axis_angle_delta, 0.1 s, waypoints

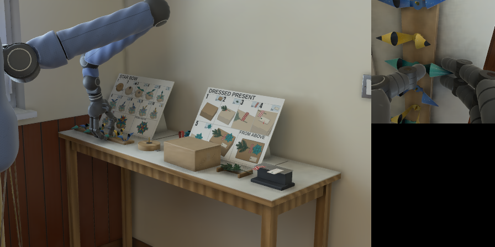R 461 -567 33, 16 -23 -96, -53 80 -28, 23, tips 0 -23 177, 15 22 178, -15 22 178. Base. Camera -2056 -442 645, 96 -19 -22, -19 -98 1

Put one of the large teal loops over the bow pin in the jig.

position: 0.0 0.0 0.1; rotation: 0.10 -0.28 -0.95 0.8; gripper: 1.1; thumb: 0.0 0.6 0.0; index: 0.0 -0.7 0.0; middle: 0.0 -0.5 0.0
base: 0.0 0.0 0.0
